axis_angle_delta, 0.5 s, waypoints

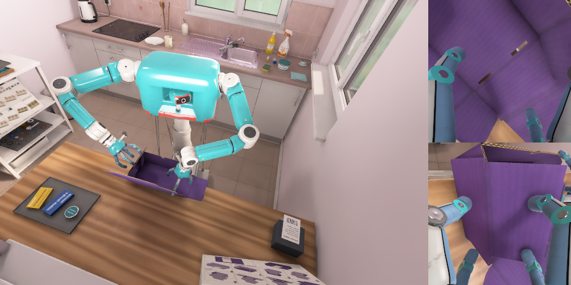R 404 -169 972, 10 69 -72, 78 40 49, 87, tips 0 -50 123, 51 0 123, 0 50 123, -50 0 123. L 445 82 919, -5 -25 -97, -99 13 2, 126, tips 0 96 108, 59 0 127, 0 -97 108, -61 0 127. Base. Camera 1042 236 1840, -69 0 -72, -10 99 10

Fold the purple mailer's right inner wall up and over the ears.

right position: 0.0 0.0 0.0; rotation: -0.91 0.15 0.40 0.1; gripper: 8.9; thumb: 0.0 0.0 0.0; index: 0.0 0.0 0.0; middle: 0.0 0.2 0.1
left position: 0.0 0.0 -0.3; rotation: 0.11 0.96 -0.26 0.3; thumb: 0.0 0.4 -0.2; index: 0.3 0.0 0.0; middle: 0.0 -0.3 -0.3; ring: -0.3 0.0 -0.1
base: 0.0 0.0 0.0
